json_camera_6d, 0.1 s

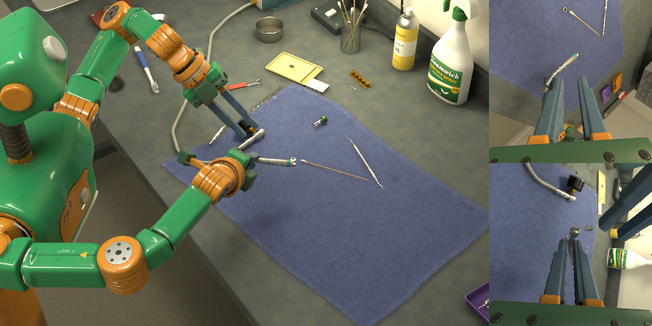R 14 -4 1581, 31 -18 93, 42 -86 -30, 8. L 4 -69 1570, 66 66 36, 75 -60 -27, 19. Camera 1215, -4 -71 -70
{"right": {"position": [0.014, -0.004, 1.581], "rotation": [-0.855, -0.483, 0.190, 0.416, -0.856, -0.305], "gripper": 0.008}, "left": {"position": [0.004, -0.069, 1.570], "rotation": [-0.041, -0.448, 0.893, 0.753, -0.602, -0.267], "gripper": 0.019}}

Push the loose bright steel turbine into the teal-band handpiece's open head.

{"right": {"position": [0.010, -0.001, 1.586], "rotation": [-0.903, -0.341, 0.261, 0.281, -0.929, -0.239], "gripper": 0.000}, "left": {"position": [0.018, -0.073, 1.585], "rotation": [-0.165, -0.335, 0.928, 0.737, -0.667, -0.110], "gripper": 0.019}}
